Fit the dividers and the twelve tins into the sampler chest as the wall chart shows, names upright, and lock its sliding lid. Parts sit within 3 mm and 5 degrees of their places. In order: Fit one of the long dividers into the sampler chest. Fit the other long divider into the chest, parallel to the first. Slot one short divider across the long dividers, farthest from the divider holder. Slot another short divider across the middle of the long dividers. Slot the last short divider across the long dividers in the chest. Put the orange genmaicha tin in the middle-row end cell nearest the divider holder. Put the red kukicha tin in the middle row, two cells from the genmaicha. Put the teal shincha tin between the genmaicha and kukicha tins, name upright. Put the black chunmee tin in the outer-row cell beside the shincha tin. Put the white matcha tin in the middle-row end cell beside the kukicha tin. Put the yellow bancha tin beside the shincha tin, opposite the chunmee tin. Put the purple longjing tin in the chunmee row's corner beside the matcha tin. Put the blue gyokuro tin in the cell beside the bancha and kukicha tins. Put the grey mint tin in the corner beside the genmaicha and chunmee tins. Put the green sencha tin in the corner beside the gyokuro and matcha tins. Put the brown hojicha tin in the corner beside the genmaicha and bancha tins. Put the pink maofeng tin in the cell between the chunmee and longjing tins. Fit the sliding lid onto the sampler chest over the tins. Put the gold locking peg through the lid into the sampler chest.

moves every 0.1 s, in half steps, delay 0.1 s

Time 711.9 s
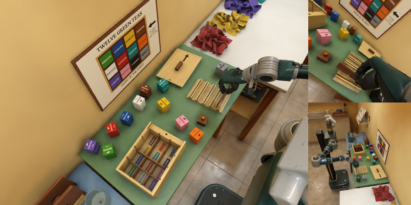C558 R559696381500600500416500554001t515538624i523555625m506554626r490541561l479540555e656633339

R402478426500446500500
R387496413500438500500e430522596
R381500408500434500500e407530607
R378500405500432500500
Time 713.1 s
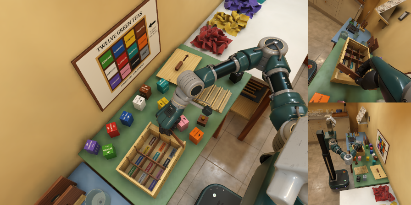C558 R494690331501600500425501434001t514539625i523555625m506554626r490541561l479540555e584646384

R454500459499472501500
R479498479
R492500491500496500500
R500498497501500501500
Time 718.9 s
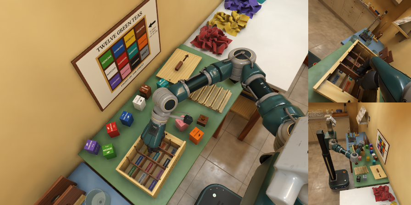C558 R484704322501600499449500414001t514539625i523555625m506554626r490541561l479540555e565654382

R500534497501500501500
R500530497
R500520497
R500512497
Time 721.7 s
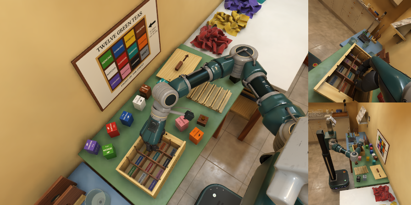C558 R484695322500600500449500414013t515533625i523561625m506561625r490540566l479539559e565650382

hold
hold
R503500497
Rt500495501i500507502m500496498
Rt500482502i499521503m499486485
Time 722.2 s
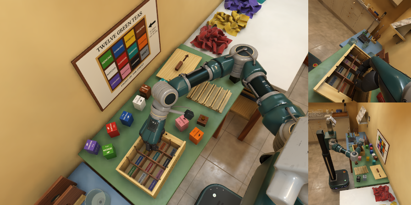C558 R484694322501600500449500414013t515533625i523561625m506561625r490540566l479539559e565650382

Rt500467501i497534501m499482468
Rt500463497i493535496m500490460
Rt500473496m501498469
Ri495510497m501501484
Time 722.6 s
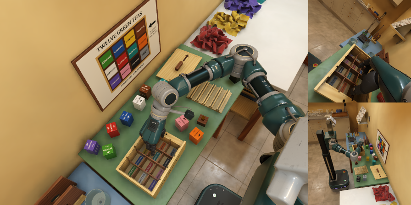C558 R484694322501600500449500414053t515501626i520596627m505543591r490540566l479539559e565650382

Rm501500493
hold
hold
hold
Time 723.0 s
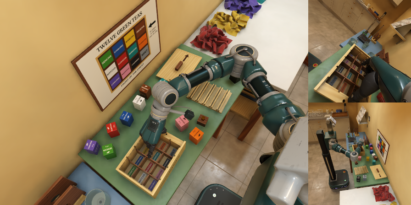C558 R484694322501600500449500414072t515487623i515606624m507544574r490540566l479539559e565650382

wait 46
R504500498500496500500t500509502i500490502
R511500502500488500500t500515502i500484502
R532498510500470500500t500515501i500484501
R552498517500452500500t500511500i500488500
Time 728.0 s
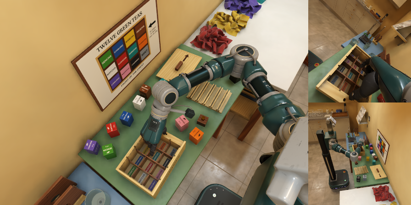C558 R485694322501600500453500411054t515499625i515593626m507544574r490540566l479539559e565650382

R577500525500428500500t500509500i500496500
R592502532499412499500t500504500i500495500e526500504
R603500535499400499500t500504500
R605500535499398499500
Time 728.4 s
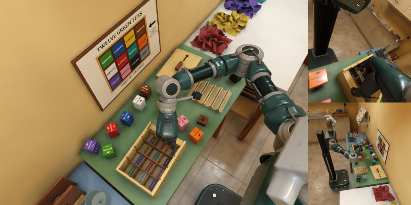C558 R501694328500600499503499400040t515509625i515584625m507544574r490540566l479539559e570651383

R601500534499402499500
R590504532499414499500i500496500
R568518523500434500500t500502500i500495500m500500497r500500498l500500498
R545530513501456499500t500498500i500501500m499500500r499500500l500499500e513506501
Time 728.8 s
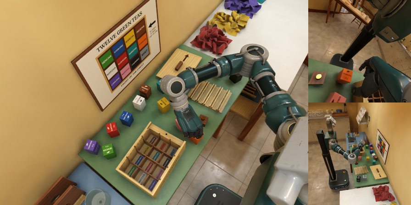C558 R520694335500600498562498421036t515511625i515580625m507544574r490540566l479539559e574652383

R522534506501476499500t500501500i500503500r500500501l500500501e506506500
R507526501m500500502
R501516499501498499500
R503506497
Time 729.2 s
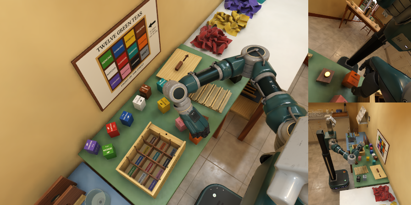C558 R524700337501600498573498431036t515512625i515582625m506544574r490540566l479539560e576653383

hold
hold
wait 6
R500504497
R500512494
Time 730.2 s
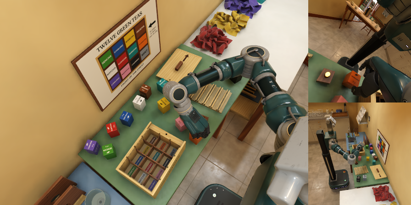C558 R524701337501600498573498431036t515512625i515582625m506544574r490540566l479539560e576653383

R500524494
R501532496t500503500i500497500
R503528497500502500500t500505500i500495500
R501518499i500495500
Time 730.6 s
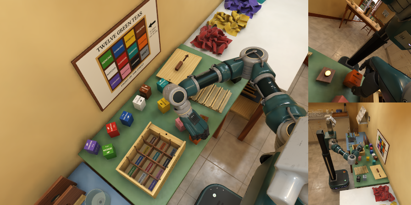C558 R524705337501600498573498431035t515513625i515581625m506544574r490540566l479539560e576655383

R500508497t500504500i500495500
Rt500504500i500495500
Rt500504500i500495500
Rt500501500i500499500
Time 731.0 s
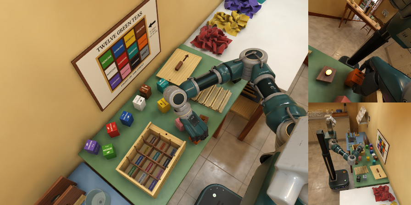C558 R524708336501600498572498431026t515518625i515575626m506544574r490540566l479539560e576656383

Rt500505499i500495499m500500499r500500499l500500499
Rt501510498i501491498m500500497r500500497l500500497
Rt500512498i501488498l501500497
Rm500500497r500500497
Rt500512498i501488498m500500497r500500497l501501498
R500494497t501512498m500500497r500500497l500500498
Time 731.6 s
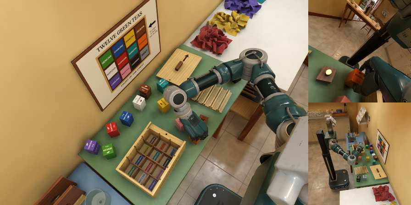C558 R524708336501600498572498431024t515519624i515573625m506544571r490540563l479539557e576656383

R500482497m500500497r500500497l500500498
R498456496500506500500m500500497r500500497l500500498
R494422495500518500500
R484400494500538500500m500500497r500501498l500501498e513458506
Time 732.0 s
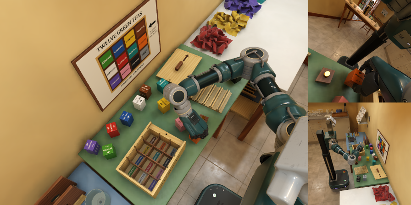C558 R524702336501600498570498429024t515519624i515573625m506544567r491540559l479540554e576655383

R475400491501560499500e523452507
R467424489501578499500
R462456488501590499500m500501498r499501499l500501499
R460482488501596501500
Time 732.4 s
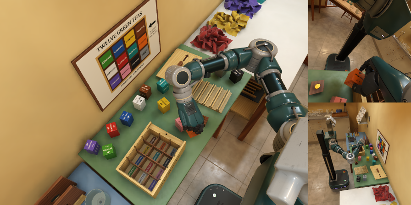C558 R518685335501600499533499406024t515519624i515573625m506544564r491541558l479541552e580647384

R457496488501600501500
R457500488501600501500r500501499
R455500487501600501500e548488497
R458500487500600503500e539484495
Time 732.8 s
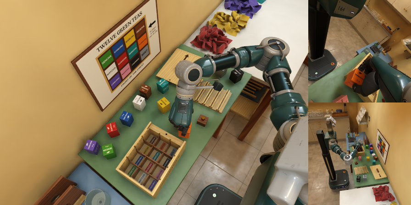C558 R510683333501600500466500406025t515519624i515573625m506545563r490542556l478542551e589645384

R458500487500598503500
R461502487500594503500
R459502485500592503500
R459502485501592501500
